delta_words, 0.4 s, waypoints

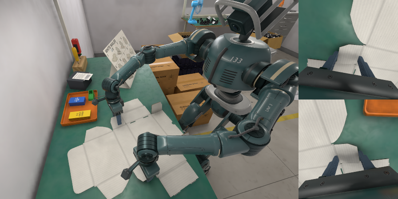R -154 602 523, 4 100 -7, -50 8 86, 61. L 2 603 253, -3 100 7, -51 -7 86, 61. Base. Camera 632, 2 66 75, 100 -3 0

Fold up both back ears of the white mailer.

R right 10 up 30 near 15 tipnear 1 ccw 1 close 1 L left 10 up 30 away 15 tipaway 1 close 1 B500500500
